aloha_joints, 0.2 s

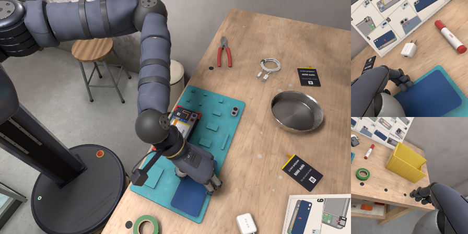R joints 124 18 -84 123 90 -96 105, 373 13 280, 0 0 -100, 100 0 0, 96, tips 15 -12 123, 21 106 124, 4 106 125, -13 107 122, -28 104 102. L joints 81 64 -93 105 47 -67 76, 574 352 28, 0 0 -100, -92 -40 0, 65, tips 15 -7 124, 24 -87 126, 6 -87 126, -10 -40 66, -21 -39 60. Torso joints 687. Base. Camera 700 217 616, -45 33 -83, 66 75 -6
[1.408, 1.113, -1.626, 1.828, 0.813, -1.174, 1.329, 0.67, 0.015, -0.007, 0.124, 0.024, -0.087, 0.126, 0.006, -0.087, 0.126, -0.010, -0.040, 0.066, -0.021, -0.039, 0.060, 2.161, 0.306, -1.472, 2.142, 1.571, -1.668, 1.834, 1.00, 0.015, -0.012, 0.123, 0.021, 0.106, 0.124, 0.004, 0.106, 0.125, -0.013, 0.107, 0.122, -0.028, 0.104, 0.102, 0.687, 0.000, 0.000, 0.000]

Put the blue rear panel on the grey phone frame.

[1.406, 1.113, -1.627, 1.828, 0.812, -1.173, 1.330, 0.62, 0.015, -0.012, 0.124, 0.024, -0.088, 0.126, 0.006, -0.086, 0.125, -0.010, -0.040, 0.066, -0.021, -0.039, 0.060, 2.161, 0.305, -1.472, 2.141, 1.571, -1.668, 1.834, 1.00, 0.015, -0.012, 0.123, 0.021, 0.106, 0.124, 0.004, 0.106, 0.125, -0.013, 0.107, 0.122, -0.028, 0.104, 0.102, 0.687, 0.000, 0.000, 0.000]
